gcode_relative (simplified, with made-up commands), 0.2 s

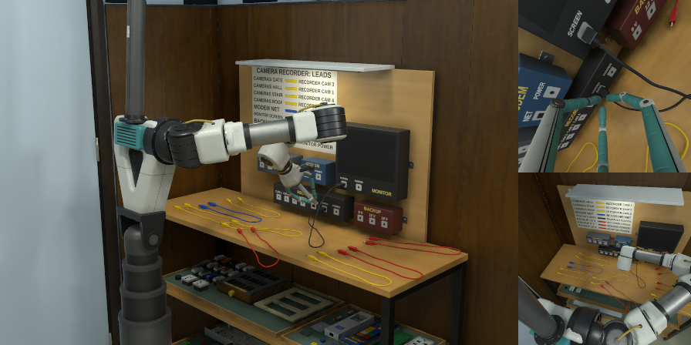R 626 -142 97, 71 4 -70, -70 -4 -71, 15, tips 0 -14 200, 13 2 200, -14 3 200. Base. Camera -1025 -1635 717, 66 71 -23, 73 -68 -1

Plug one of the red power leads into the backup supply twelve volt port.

G91 G1 X-20.6 Y0.4 Z36.5 A0.0 B0.1 C7.9 S14.3
M100 (index) -0.3 0.9 0.1
M100 (middle) 0.2 0.9 0.0
